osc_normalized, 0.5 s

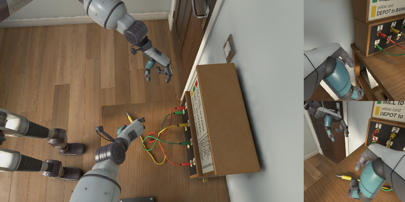R 557 72 69, -22 43 -88, 88 47 0, 14, tips 24 34 133, 26 82 135, 9 54 93. L 684 310 73, -3 -46 -89, -100 7 0, 47, tips 22 -12 153, 21 -104 154, 9 -54 93. Base. Camera 649 -205 1078, 1 37 -93, 100 3 2

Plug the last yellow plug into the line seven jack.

[0.015, 0.129, -0.141, 0.000, -0.001, 0.052, 0.76, 0.000, 0.000, 0.000, 0.000, 0.000, 0.000, 0.000, 0.000, 0.000, 0.000, 0.000, 0.000, 0.000, 0.000, 0.000, 0.22, 0.000, 0.000, 0.000, 0.000, 0.000, 0.000, 0.000, 0.000, 0.000, 0.000, 0.000, 0.000]
